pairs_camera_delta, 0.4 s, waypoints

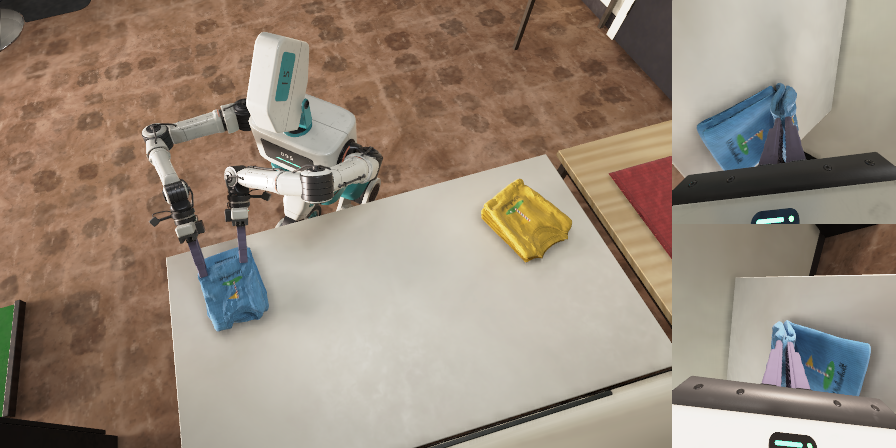R -412 150 1331, 24 94 25, -19 -20 96, 7. L -291 107 1347, 2 98 22, 20 21 -96, 6. Base. Camera 1344, -7 -49 -87

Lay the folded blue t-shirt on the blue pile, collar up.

R: position x=-14 y=-18 z=+66 rotation rx=+3.4 ry=-1.0 rz=+0.3 grip=-1 | L: position x=-15 y=-18 z=+66 rotation rx=+2.9 ry=-0.9 rz=+0.4 grip=-1
